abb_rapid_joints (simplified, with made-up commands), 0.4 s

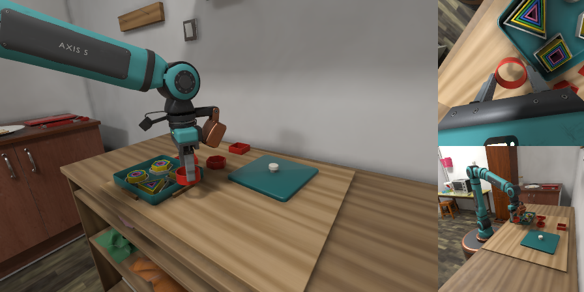R joints 12 -3 113 0 71 11, 593 -117 93, 0 -1 -100, 39 92 -1, 63. Base. Camera 304 -543 340, 65 68 -34, 71 -70 -5
MoveAbsJ [12.3,-3.5,112.7,-0.3,70.5,11.0], v10, fine, tool0;
g_MoveTo 63.2;
Set_base [0.0,0.0,0.0];

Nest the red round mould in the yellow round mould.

MoveAbsJ [0.7,-8.0,117.2,0.0,70.7,22.5], v300, fine, tool0;
g_MoveTo 59.3;
